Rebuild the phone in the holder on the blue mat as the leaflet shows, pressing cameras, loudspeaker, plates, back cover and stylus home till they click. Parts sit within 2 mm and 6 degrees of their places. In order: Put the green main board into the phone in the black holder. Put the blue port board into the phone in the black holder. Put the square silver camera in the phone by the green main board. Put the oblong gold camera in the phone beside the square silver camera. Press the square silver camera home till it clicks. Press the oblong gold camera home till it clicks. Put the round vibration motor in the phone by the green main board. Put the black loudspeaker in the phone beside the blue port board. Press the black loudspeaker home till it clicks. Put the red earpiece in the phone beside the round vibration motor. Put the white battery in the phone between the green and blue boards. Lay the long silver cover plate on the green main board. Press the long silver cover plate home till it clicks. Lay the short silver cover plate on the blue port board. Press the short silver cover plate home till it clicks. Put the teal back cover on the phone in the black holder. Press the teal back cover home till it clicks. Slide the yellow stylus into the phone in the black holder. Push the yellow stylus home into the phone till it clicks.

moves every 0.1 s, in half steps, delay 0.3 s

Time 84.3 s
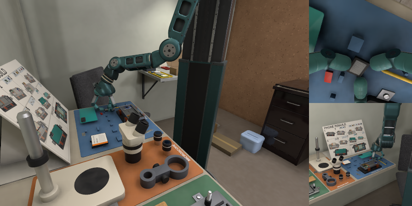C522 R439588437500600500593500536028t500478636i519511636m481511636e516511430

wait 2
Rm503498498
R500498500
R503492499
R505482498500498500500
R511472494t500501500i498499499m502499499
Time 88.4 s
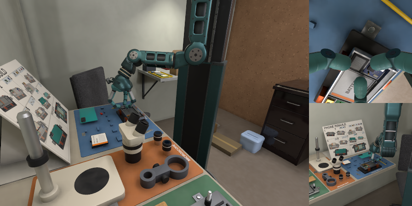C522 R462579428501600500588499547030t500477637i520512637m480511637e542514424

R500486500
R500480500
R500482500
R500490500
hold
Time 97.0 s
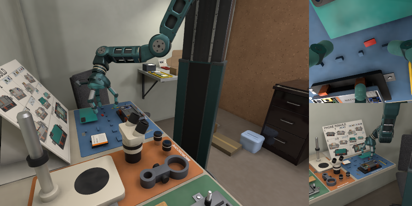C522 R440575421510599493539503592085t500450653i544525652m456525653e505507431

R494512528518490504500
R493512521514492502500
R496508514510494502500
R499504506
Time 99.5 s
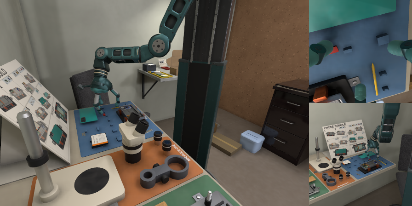C522 R439579434505598518527481594085t500449653i544525652m456525653e505507430

hold
R502488496496500505500
R505474493493502512500
R509460491487504520500
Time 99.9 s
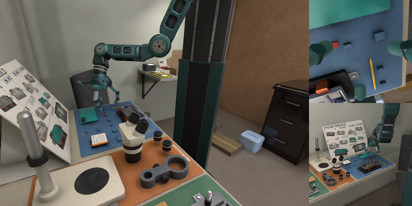C522 R438576434505598518527481594085t500449653i544525652m456525653e505507430

R510452487482504527500
R511454485480504531500
R511464485481504529500
R511478481481504529500
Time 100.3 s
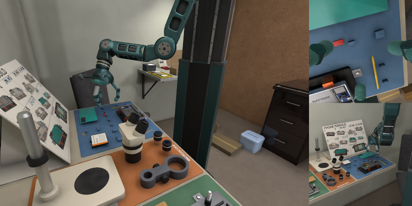C522 R439569432495599511530491595085t500449653i544525652m456525653e511509430

R511488481481504529500
R510496483485504524500
R506500487491504516500
R502500495494502508500
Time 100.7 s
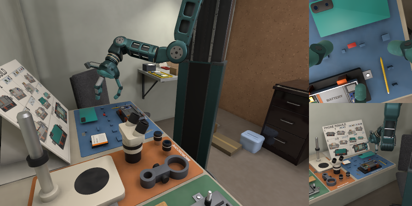C522 R441562427471596495533515593085t500449653i544525652m456525653e527513428

hold
hold
hold
R506480496500498504500
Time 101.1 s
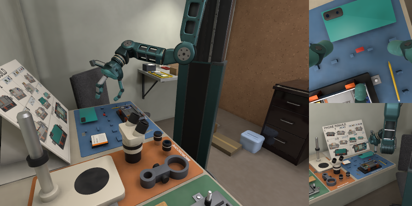C522 R442562425463593491533522592085t500449653i544525652m456525653e532514427

R512458492499494508500
R517436490497492512500
R519424487498490514500
R520418485497490516500
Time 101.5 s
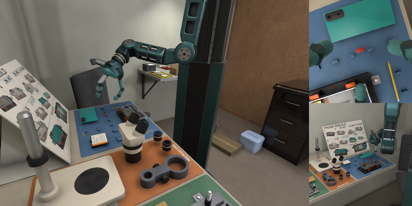C522 R442559425461592491532523592085t500449653i544525652m456525653e532514427

R522422486496490518500
R525426483496488520500
R532436477495486522500
R538456473494484524500
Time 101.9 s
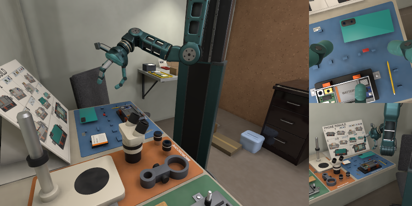C522 R446543422452587486522528594085t500449653i544525652m456525653e537514425

R542478470494484524500
R535490474496488520500
R528498482497490516500
R514500489
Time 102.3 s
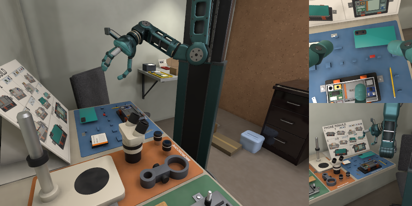C522 R453531417441577477507533594085t500449653i544525652m456525653e545514422

hold
hold
R499502502
R499502502t500503500i498499500m502499500
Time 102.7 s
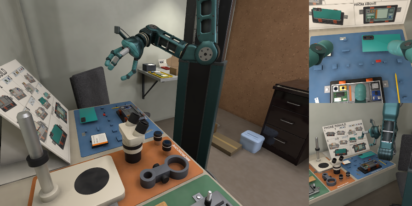C522 R458530413435571472498535594085t500449653i544525652m456525653e552513418

R491500505502498495500t500508497i493496497m507496497
R481500509506498487500t500512492i490494492m510494492
R470498513510498483500t500512489i490494490m510494490
R465500515512496479500t500512487i489494487m510494487
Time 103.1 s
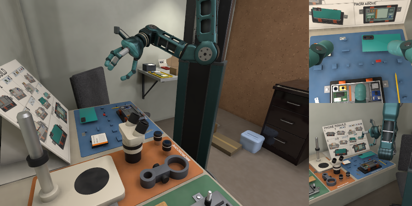C522 R457530413436572472498535594080t500452652i542524652m458524652e551513419

R465506515512496477500t500511491i490494491m510494491
R468514514511496476500i491495494m510494494
R470526513510496478500i492495498m509495498
R473540512512496479500t500502499i490494499m509495499
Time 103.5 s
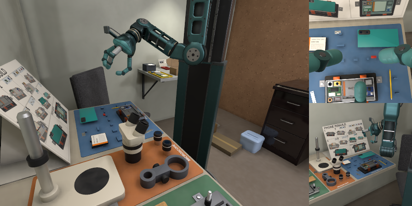C522 R452530416446581476500528596051t500467640i529517640m471517640e541514424

R479554508512498479500t500503500i496497500m505497500
R482564505511498481500t500505500i496497500m504497500
R484568506510498483500t500506500i497498500m503498500
R487570505507496484500
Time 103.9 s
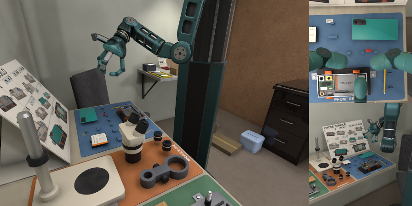C522 R446539419463591483502519598029t500473636i518510636m482510637e526513428

R487570505507496484500t500504500
R487570505509498484500t500504500
R487570505509498484500t500501499i497499499m503498499
R487568505509498484500t500505497i492495495m508495495
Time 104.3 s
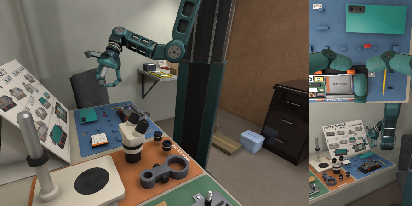C522 R443553420474596487502514599021t500479636i515509636m485509637e522512429

R487568505509496484500t500501499i499499499m501499499
R487568505509496484500t500501501i502501501m498501501
R487566505507498484500i505503503
R489558504506498485500t500500501m497502502
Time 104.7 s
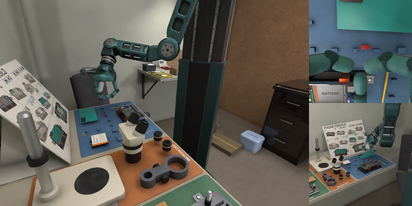C522 R441568422487599493501507600011t500483635i511506634m489506634e514510430

R492544503505498489500
R495528502504500495500
R497512501503500499500
R503504499
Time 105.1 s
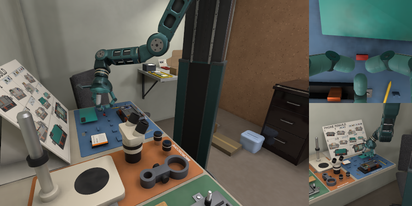C522 R438582423499600499500501600017t500483636i515508636m486508636e501505431

hold
hold
R499510497498502499500
R502518496499502497500
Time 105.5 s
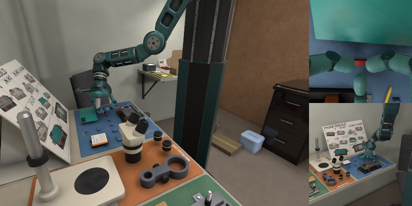C522 R438584423500600500499500600018t500483636i515508636m485508636e499504431

R502518496
R501514498
R500510500
R500506500
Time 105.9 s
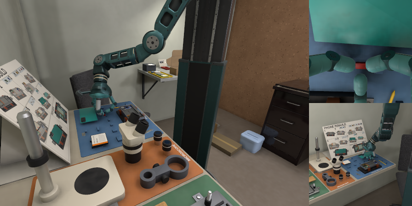C522 R438586422501600500500500600018t500483636i515508636m485508636e498504431

R500504500
hold
hold
hold
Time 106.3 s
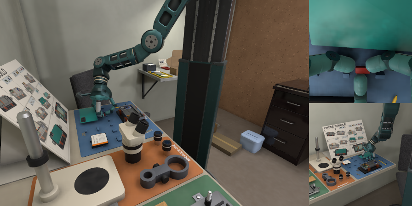C522 R438588422501600500500500600018t500483636i515508636m485508636e497503431

Rt500505500i496498500m504498500
hold
Rt500505500i496497500m504497500
Rt500504500i499500500m501500500
Rt500504500
Rt500499500i498499499m502499499
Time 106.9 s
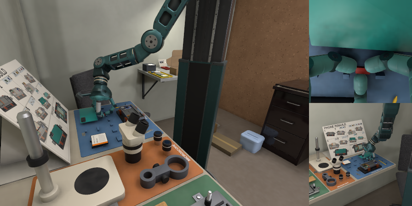C522 R438589422501600500500500600012t500486636i513507637m488507637e497503431

Rt500500499i495497497m505497497
hold
Rt500501499
Rt500501499
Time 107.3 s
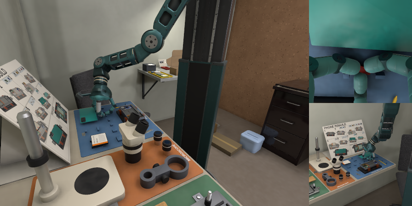C522 R438588422501600500500500600010t500489636i512507637m488507637e497503431

R500500500
hold
hold
R499472508
R497450516500502500500
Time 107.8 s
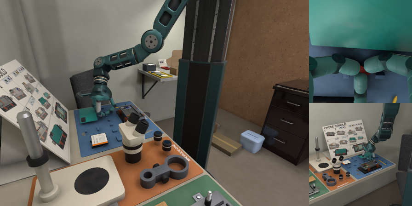C522 R438588422501600500500500600009t500490635i512507637m488507637e497503431

R493474530500504500500
R490508537502504501500
R491516526
R495506511500502500500
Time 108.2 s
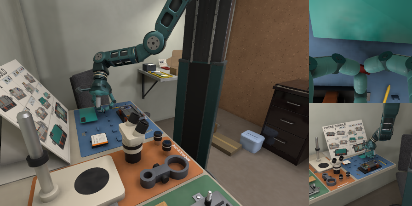C522 R438583426500600500502500600009t500490635i512507637m488507637e499504432

hold
R501500498
hold
hold
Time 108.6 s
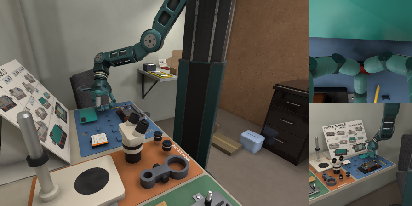C522 R436585429500600500503500600009t500490635i512507637m488507637e497502434

R503500499499486502500
R503502497499470502500i496498497m504498497
R503504497500464500500
R505504498500464500500t500499501i497498498m503498498
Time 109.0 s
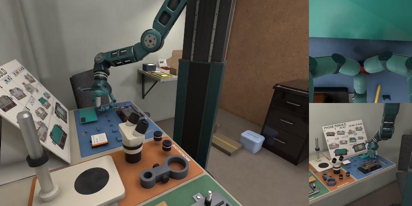C522 R436585429500600500502500600009t500490635i512507637m488507637e497502434

R505502498500466500500
R505504498500468500500
R503504499500480500500
hold
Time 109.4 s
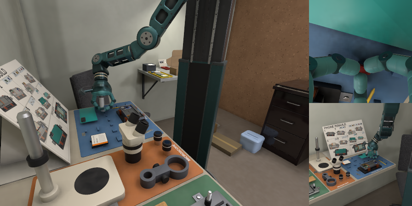C522 R437586429499600500476500597010t500490635i512507637m488507637e493500434

R500502500
hold
hold
Ri498499498
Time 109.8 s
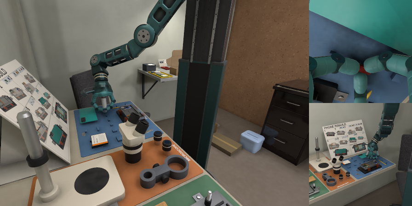C522 R438586428499600500465500594010t500489636i512507637m488507637e490498434

hold
hold
R500500500501500498500m502499498
hold
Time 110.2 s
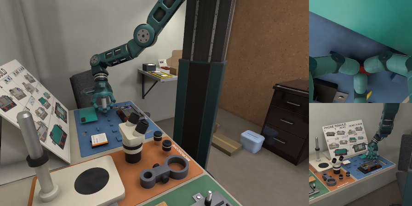C522 R438586428500600500465500594010t500489636i513507637m488507637e489498434

hold
hold
hold
Rt500499500i498499499
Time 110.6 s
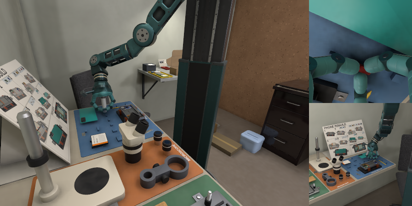C522 R438586428500600500465500594010t500489636i513507637m488507637e489497434

Rt500497500i500500499m500500499
Rt500495501i502501500m498501500
Rt500495501m497501500
Rt500497500i502501500
hold
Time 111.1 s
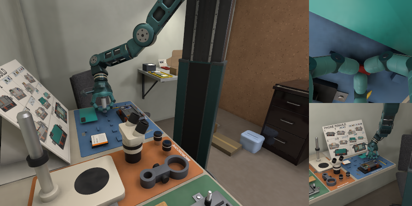C522 R438586428500600500465500594011t500488636i513507637m488507637e489497434

hold
hold
R500496500
R500492500
R502488501
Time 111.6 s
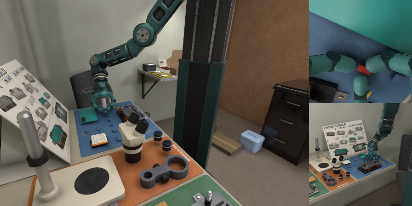C522 R438586428500600500465500594017t500483636i515508636m485508637e489497434

R500482500
R500484500
hold
hold
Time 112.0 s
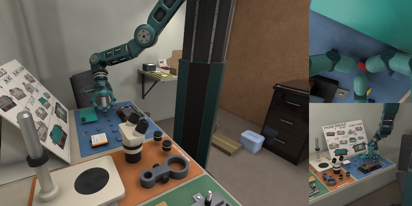C522 R438584429500600500465500594017t500483636i515508636m485508637e491499434

R500496504502506501500t500499500m499500500
R499492506504514500500t500493500i505503500m495503500
R502488510506524501500t500488500i510506500m490506500
R501486513506528501500t500484503i514508503m486508503
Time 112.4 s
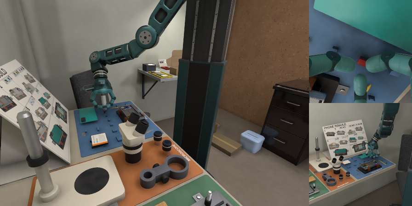C522 R438583429500600500466500594017t500483636i515508636m485508637e491499434

R502488516507530499500t500485507i516509510m484509510
R500488515509530500500t500484515i516509515m484509515
R500490515509530500500t500484512i516509512m484509512
R502492516509530500500t500489508
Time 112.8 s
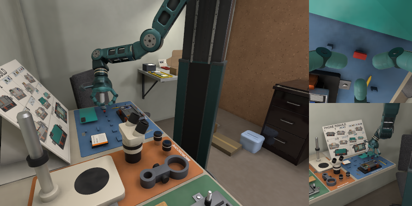C522 R438580431501600504482496598043t500470638i525515638m475515638e496502433

R502496516508532501500t500494502
R502498516508530501500i502501501
R502500516509530500500t500498500
R500500515509530500500
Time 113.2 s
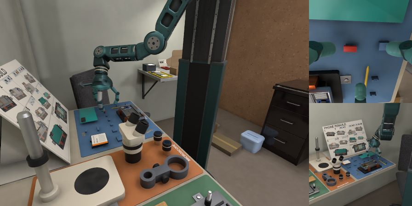C522 R438578435503599510505489599081t500452652i542524652m457525652e500504433

R501500513508526501500
R500500511506520501500
R501500507504514500500
R500500504503510499500
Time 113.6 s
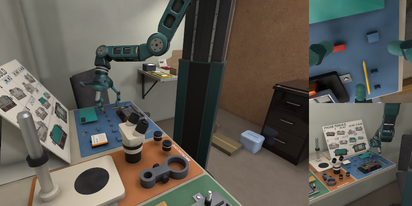C522 R439578438506599516527484595084t500450652i544525653m457525652e503506432

hold
hold
R500504500501500503500
R499508502
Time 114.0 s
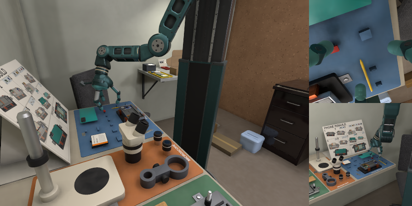C522 R439578440508598518536481591084t500450652i544525653m457525652e504506432

R500508500
R500506500
R502502501
R505500502
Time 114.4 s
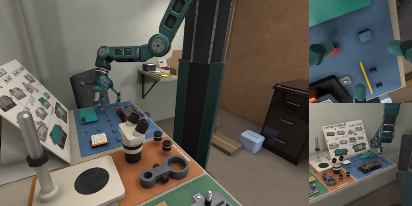C522 R439579440507598518537481591084t500450652i544525653m457525652e505507432

R507500503
R509500504
R507500503
R507500503
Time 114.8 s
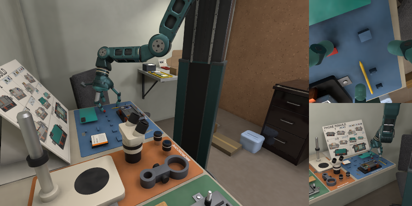C522 R439580440507598518537481591084t500450652i544525653m457525652e505507432

R507500505
R507500505
R507500503
R507500503
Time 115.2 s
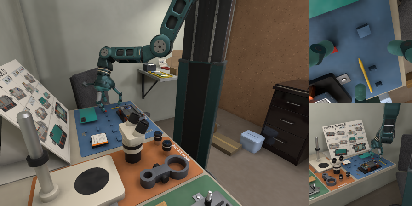C522 R441580441507598518537481591084t500450652i544525653m457525652e507507432

R507500503
R507500503
hold
hold
